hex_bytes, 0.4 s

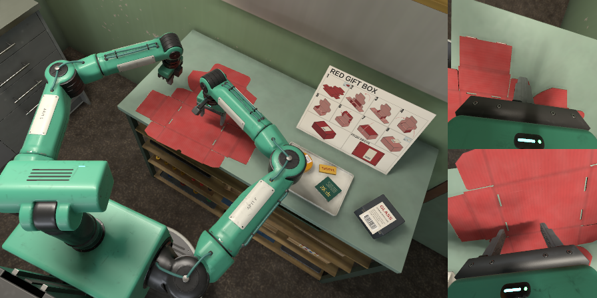R 6 1000 663, 0 100 -1, -89 0 46, 77. L -173 998 837, -13 99 7, 46 0 89, 0. Base. Camera 1060, 5 88 46, 100 -5 0

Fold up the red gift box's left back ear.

7F47F68198008008004CD80280C81E808807805FFF800800800
